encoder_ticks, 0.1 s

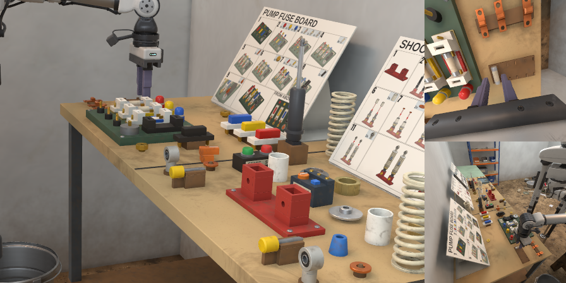R joints -43 102 95 99 79 83 -20, 754 -58 817, -1 0 -100, 57 82 -1, 27. Torso joints 527. Base. Camera -728 -1085 1208, 84 46 -28, 50 -87 6
1558,3205,3130,3178,2945,2997,1817,27,527,0,0,2048

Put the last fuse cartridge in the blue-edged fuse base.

1557,3203,3135,3181,2953,2990,1814,27,527,0,0,2048
